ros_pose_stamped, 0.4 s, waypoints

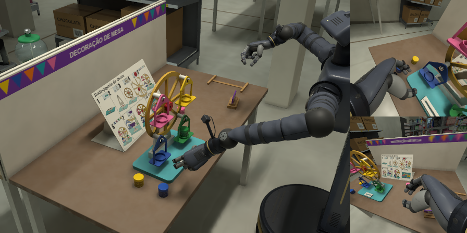R 444 -9 314, 9 68 -73, 99 -2 10, 20, tips 15 29 124, 24 64 126, 6 64 125, -10 40 66, -21 39 59. L 497 573 134, 63 -40 -67, -37 -91 19, 50, tips 15 -14 125, 23 -79 125, 6 -79 125, -10 -40 66, -22 -39 60. Base. Camera 2 1584 1049, 39 -75 -54, -89 -47 0
right_pose: {position: {x: 0.4438, y: -0.0094, z: 0.3139}, orientation: {x: -0.651, y: -0.663, z: -0.295, w: 0.223}}
right_gripper: {position: 0.0196}
right_thumb: {thumb_x: 0.0154, thumb_y: 0.0295, thumb_z: 0.1243}
right_index: {index_x: 0.0241, index_y: 0.0639, index_z: 0.1255}
right_middle: {middle_x: 0.0063, middle_y: 0.0643, middle_z: 0.1250}
right_ring: {ring_x: -0.0098, ring_y: 0.0399, ring_z: 0.0660}
right_little: {little_x: -0.0213, little_y: 0.0394, little_z: 0.0594}
left_pose: {position: {x: 0.4969, y: 0.5733, z: 0.1338}, orientation: {x: 0.904, y: -0.137, z: 0.371, w: 0.163}}
left_gripper: {position: 0.0500}
left_thumb: {thumb_x: 0.0152, thumb_y: -0.0143, thumb_z: 0.1246}
left_index: {index_x: 0.0235, index_y: -0.0792, index_z: 0.1254}
left_middle: {middle_x: 0.0061, middle_y: -0.0793, middle_z: 0.1250}
left_ring: {ring_x: -0.0103, ring_y: -0.0401, ring_z: 0.0661}
left_little: {little_x: -0.0218, little_y: -0.0387, little_z: 0.0600}
base: {forward: 0.0000, left: 0.0000, turn_left: 0.000}

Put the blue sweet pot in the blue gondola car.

right_pose: {position: {x: 0.4437, y: -0.0092, z: 0.3138}, orientation: {x: -0.651, y: -0.663, z: -0.294, w: 0.223}}
right_gripper: {position: 0.0197}
right_thumb: {thumb_x: 0.0154, thumb_y: 0.0294, thumb_z: 0.1247}
right_index: {index_x: 0.0241, index_y: 0.0645, index_z: 0.1257}
right_middle: {middle_x: 0.0063, middle_y: 0.0642, middle_z: 0.1249}
right_ring: {ring_x: -0.0098, ring_y: 0.0397, ring_z: 0.0661}
right_little: {little_x: -0.0212, little_y: 0.0393, little_z: 0.0591}
left_pose: {position: {x: 0.4711, y: 0.6742, z: 0.0835}, orientation: {x: 0.855, y: -0.191, z: 0.460, w: 0.145}}
left_thumb: {thumb_x: 0.0151, thumb_y: -0.0143, thumb_z: 0.1246}
left_index: {index_x: 0.0233, index_y: -0.0797, index_z: 0.1253}
left_middle: {middle_x: 0.0061, middle_y: -0.0786, middle_z: 0.1249}
left_ring: {ring_x: -0.0103, ring_y: -0.0401, ring_z: 0.0654}
left_little: {little_x: -0.0215, little_y: -0.0387, little_z: 0.0601}
base: {forward: -0.0001, left: 0.0000, turn_left: 0.000}
